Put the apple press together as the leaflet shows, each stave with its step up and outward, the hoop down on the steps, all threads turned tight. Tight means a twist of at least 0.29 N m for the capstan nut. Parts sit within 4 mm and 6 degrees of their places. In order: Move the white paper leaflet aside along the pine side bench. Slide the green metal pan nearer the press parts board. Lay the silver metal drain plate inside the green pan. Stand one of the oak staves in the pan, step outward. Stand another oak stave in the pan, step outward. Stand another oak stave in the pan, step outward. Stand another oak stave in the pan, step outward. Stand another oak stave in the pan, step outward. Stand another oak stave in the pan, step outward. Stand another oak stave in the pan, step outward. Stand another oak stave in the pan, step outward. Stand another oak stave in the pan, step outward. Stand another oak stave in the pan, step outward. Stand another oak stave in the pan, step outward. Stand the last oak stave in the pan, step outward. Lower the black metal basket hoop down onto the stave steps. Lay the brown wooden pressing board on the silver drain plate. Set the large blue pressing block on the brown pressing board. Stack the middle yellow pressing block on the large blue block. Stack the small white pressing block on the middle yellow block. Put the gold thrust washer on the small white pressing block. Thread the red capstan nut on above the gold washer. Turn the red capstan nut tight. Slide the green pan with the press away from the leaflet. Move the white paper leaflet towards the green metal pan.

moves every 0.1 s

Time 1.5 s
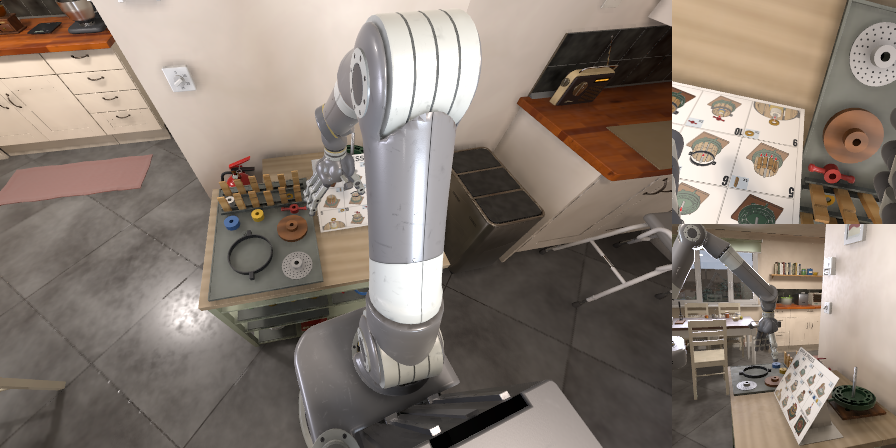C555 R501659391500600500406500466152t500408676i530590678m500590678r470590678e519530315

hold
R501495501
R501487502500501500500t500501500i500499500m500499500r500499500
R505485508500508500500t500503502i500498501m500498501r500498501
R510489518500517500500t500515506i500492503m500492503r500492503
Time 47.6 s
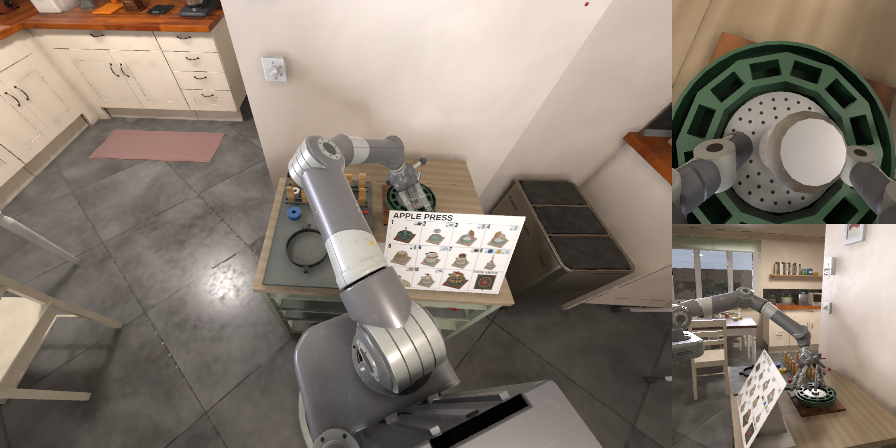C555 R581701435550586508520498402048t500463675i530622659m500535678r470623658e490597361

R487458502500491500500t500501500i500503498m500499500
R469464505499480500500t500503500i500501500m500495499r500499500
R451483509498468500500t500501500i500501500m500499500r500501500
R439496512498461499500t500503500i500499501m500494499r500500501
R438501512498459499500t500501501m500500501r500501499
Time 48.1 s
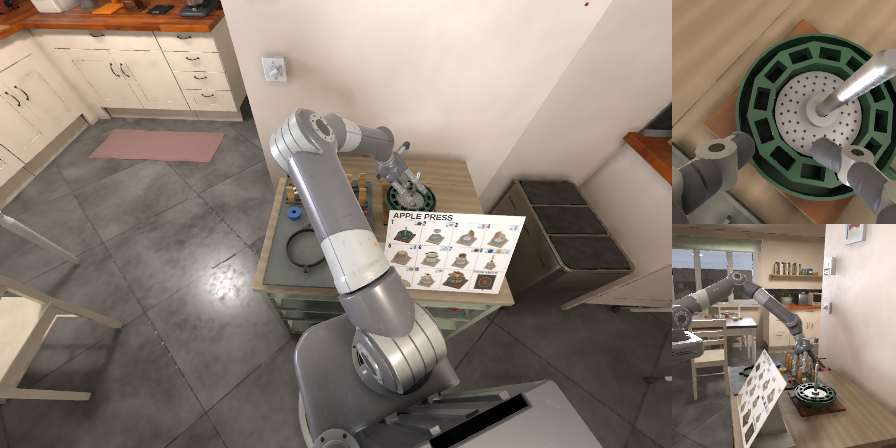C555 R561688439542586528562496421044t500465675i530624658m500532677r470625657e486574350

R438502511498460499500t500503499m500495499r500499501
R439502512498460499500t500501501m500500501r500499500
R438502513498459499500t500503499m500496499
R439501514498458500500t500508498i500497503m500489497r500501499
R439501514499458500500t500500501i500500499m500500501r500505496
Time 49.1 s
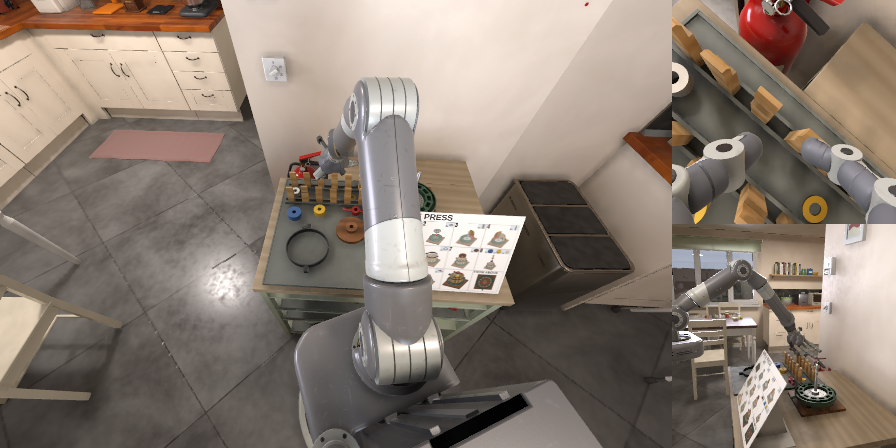C555 R490689454480588544577487562029t500471675i530623658m500524677r470621660e522562353

R440503516501459500500t500500501i500502498m500501501
R442502516501460500500t500502500i500501500m500496500
R449502514500465500500t500508498i500497503m500489497r500495504
R457503511500471500500t500501500i500500501m500499500r500501499
R470503508500479501500t500501501m500504501
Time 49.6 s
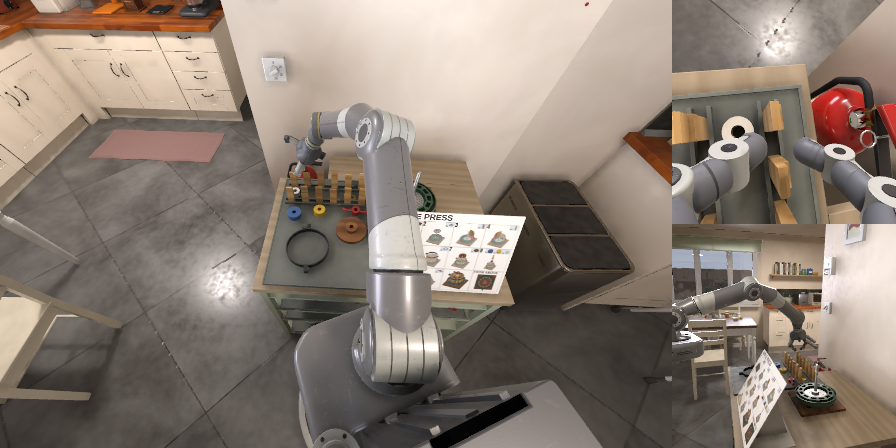C555 R460690461458588522519485597018t500475675i530622659m500517676r470621660e525586365

R481502505501487501500m500507502
R492501502501494501500
hold
hold
R500508501t500501499
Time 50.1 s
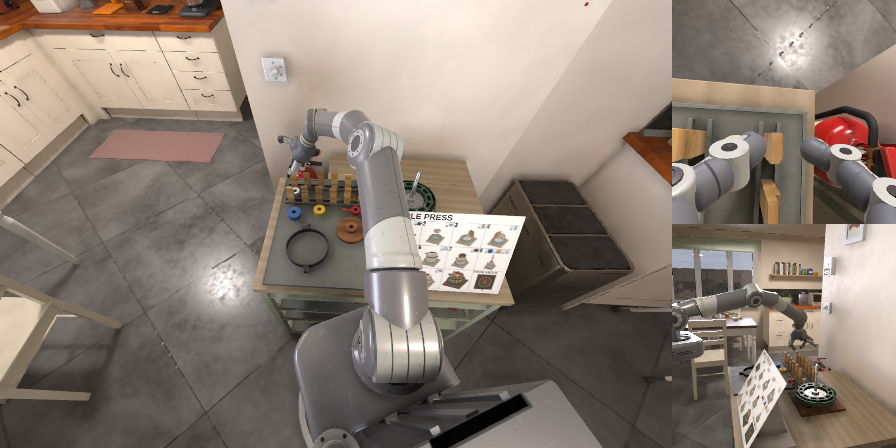C555 R454690462454587517506484598026t500474676i530624657m500523678r470624657e523592367

R500518501
R500529500499500500500t500505499i500498501m500495499r500498502
R501534500t500500501i500501500m500500501r500501500
R501530500t500505498i500498502m500491497r500497502
R501521501t500499500i500502499m500501500r500501499
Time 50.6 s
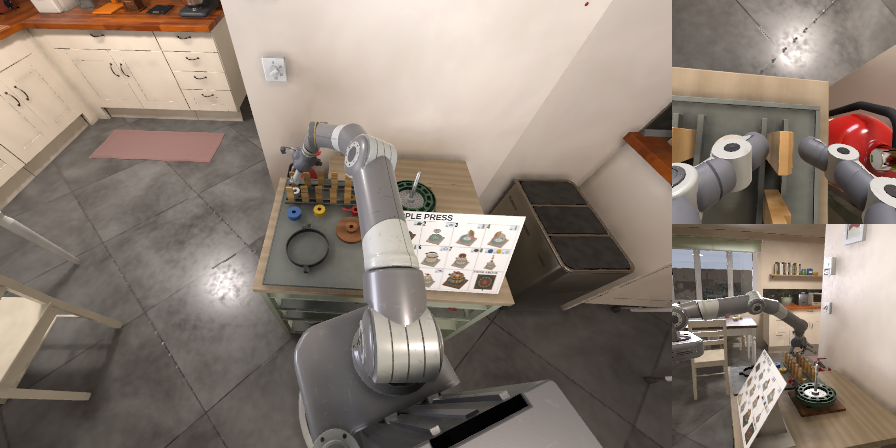C555 R454705463454588516506485599021t500476676i530624657m500521678r470624657e521603369

R501510500m500501500
Rt500498501r500503497
R500499500r500505496
R500499500500500501500t500503501m500497501r500503497
Rt500504500r500504496
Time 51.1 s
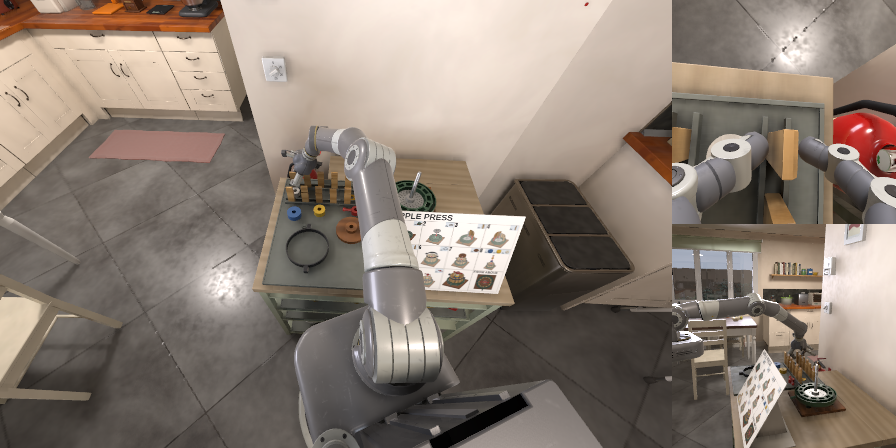C555 R455707463454587516506485599022t500476676i530625657m500521678r470622660e522605369

Rt500505500m500496500r500503497
Rt500505500m500495500
Rt500505500m500495500
Rt500502500m500499500
R500500500t500506497i500498502m500490495r500502498
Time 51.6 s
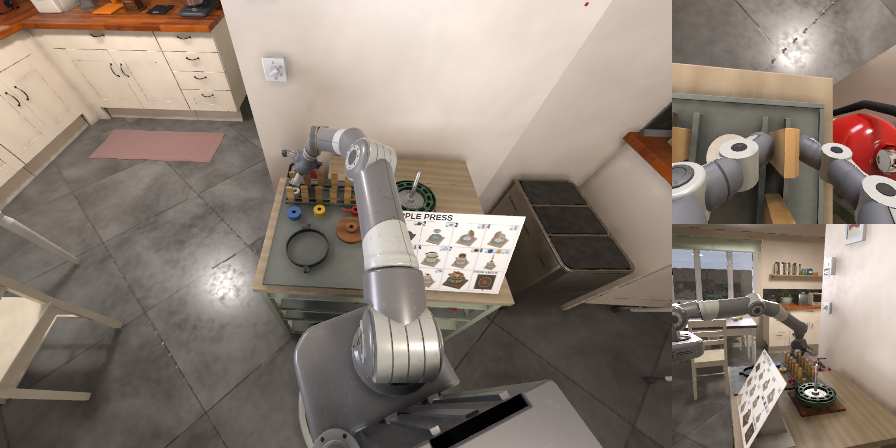C555 R455707463454587516507485599013t500481676i530625657m500517679r470621661e522605369

Rt500513494i500495505m500479490r500499501
Rt500518491i500491508m500471485r500495504
Ri500491507m500473487r500493505
Ri500492506m500473487r500492506
Rt500517493i500492506r500492506
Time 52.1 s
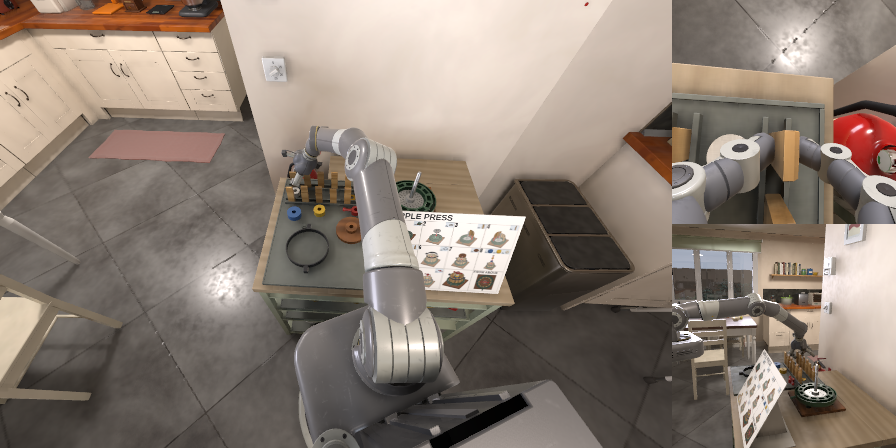C555 R454707463454587516507485599010t500483675i530615665m500516677r470613666e522605369

Ri500492505r500492505
R500499500i500492505r500495503
R500494500
R500488500i500493504r500496502
R500480500
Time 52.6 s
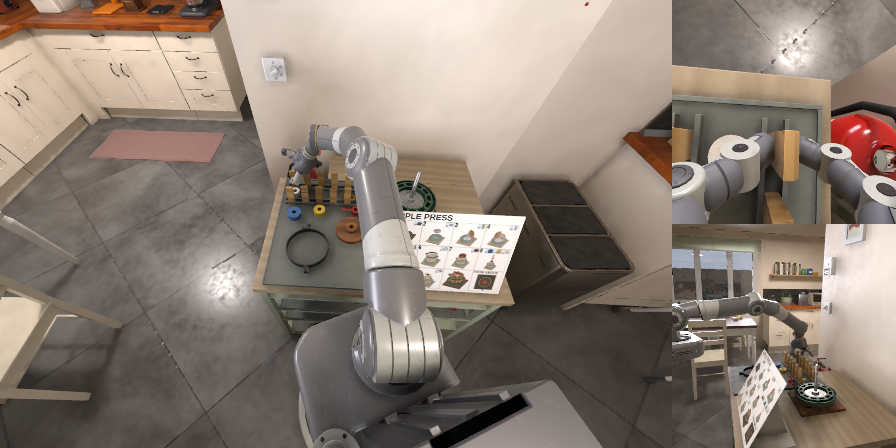C555 R454705463454587516507485599010t500483675i530605672m500516677r470606671e522603369

R500472500i500494503r500495503
R501458500i500496502r500495502
R504446499
R517444497500503500500i500496501r500497501
R533452495499507500500i500497501r500496502
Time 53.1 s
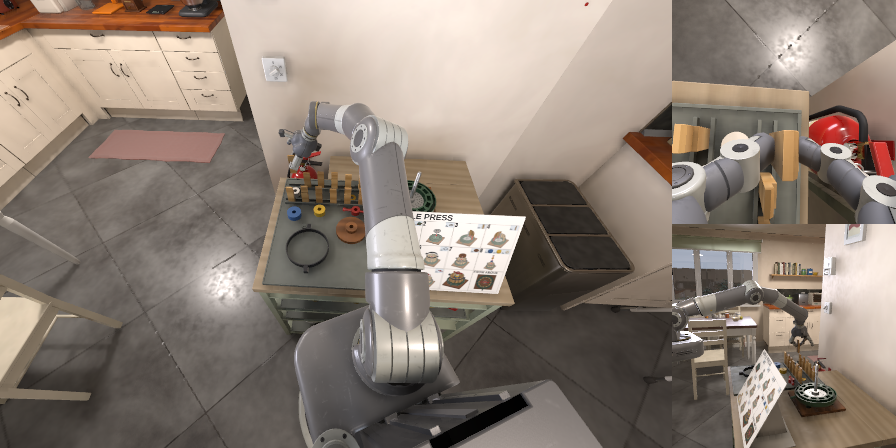C555 R458681462454587518509484598010t500483675i530598675m500516677r470598675e525585365

R550468493499511500500i500497501r500496502
R560483491499513500500
R564491490499514500500e538471481
R565493491499514500500e535476481
R565493491499514500500
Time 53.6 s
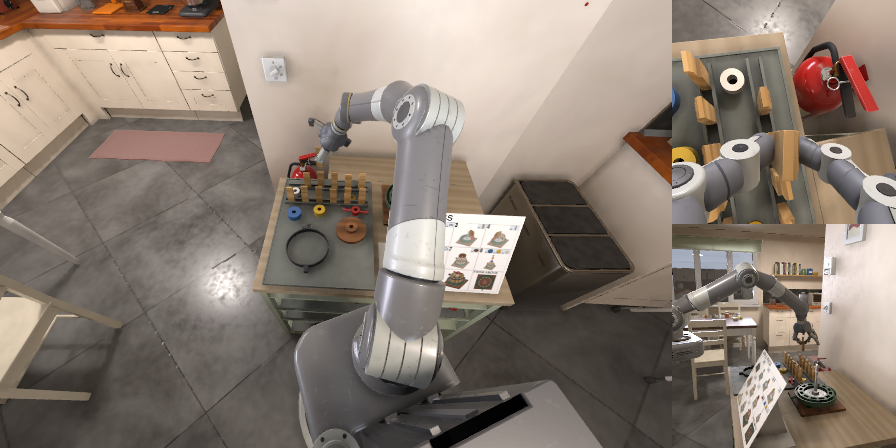C555 R489671458460587528533485593010t500483675i530595676m500516677r470595676e543566354

R564493491499514500500
R563492491499513500500
R564492491499514500500
R565493491499514500500
R564493491499514500500
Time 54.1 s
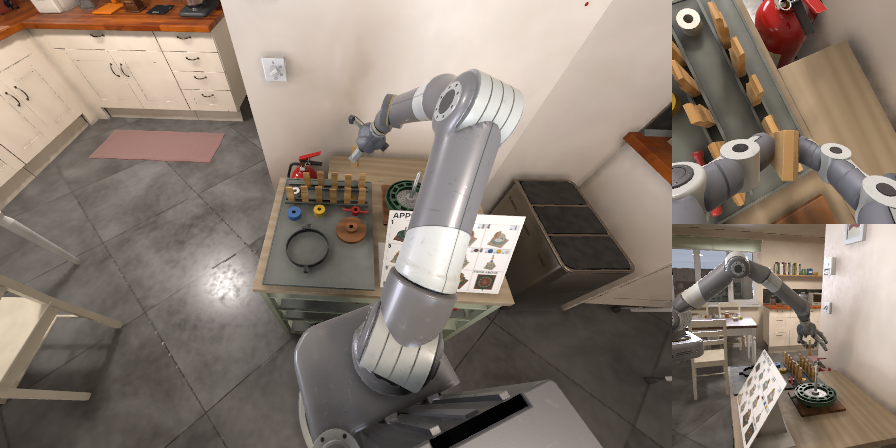C555 R525667453468587537556486581010t500483675i530595676m500516677r470595676e557556343

R563492491499514501500
R563492491499514501500
R564493491499514500500
R564493492499514500500
R563492492500514500500e516497487
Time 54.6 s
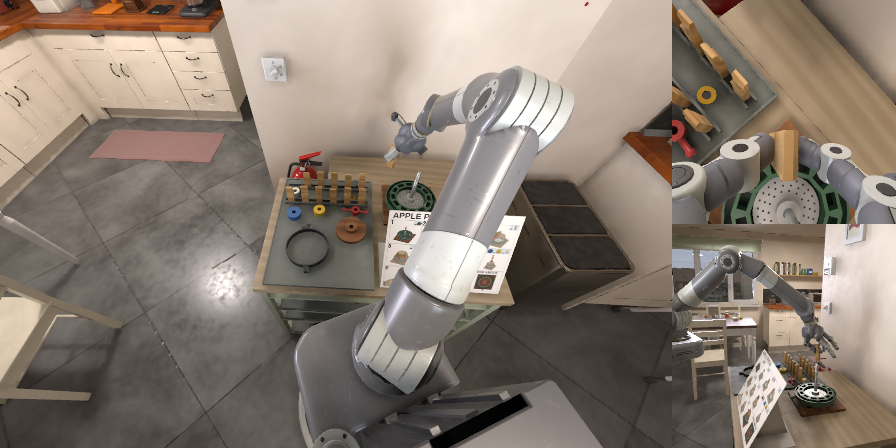C555 R561662448478587543576488563010t500483675i530595676m500516677r470595676e565552334

R563493491500514500500e517499488
R563499491500514500500
R561509492500513500500
R551528493499511500500
R539544495500509500500
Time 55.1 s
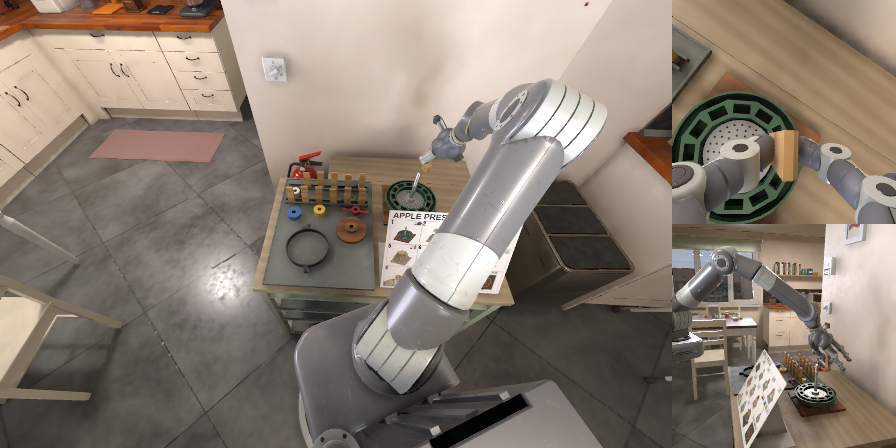C555 R594666444488588547590489543010t500483675i530595676m500516677r470595676e575555331

R521554497500505500500
R508553499500502499500
R501540500
R499525500
R499511500
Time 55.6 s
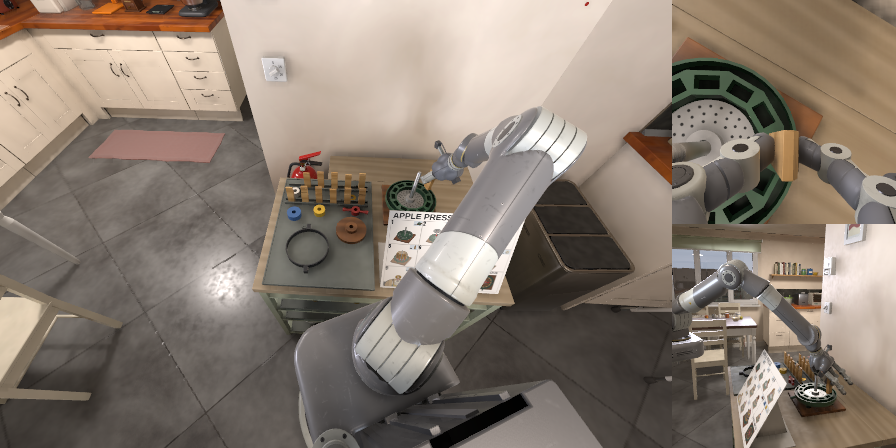C555 R600690443491588547592489538010t500483675i530595676m500516677r470595676e582568336

hold
hold
hold
hold
R499501499501499500500
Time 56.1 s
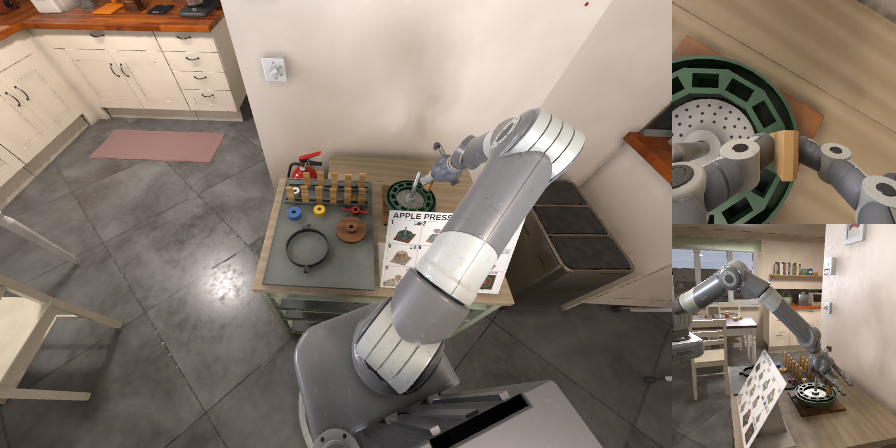C555 R600691443491588547592489538010t500483675i530595676m500516677r470595676e582568337

R498503498501497499500
R499505498501497499500
R499505500501498499500
R499506500500499499500
R499506499
